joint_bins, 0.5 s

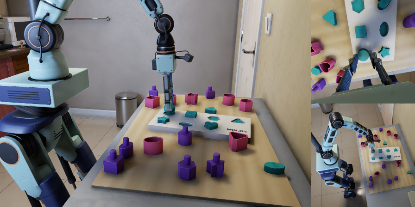R joints -13 26 -4 120 2 30 6, 454 72 930, 7 1 -100, 3 -100 0, 40. Torso joints 399. Base. Camera 592 -857 1251, -19 93 -33, 98 20 -1

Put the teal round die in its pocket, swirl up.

126 129 127 130 126 123 129 58 128 128 128 128
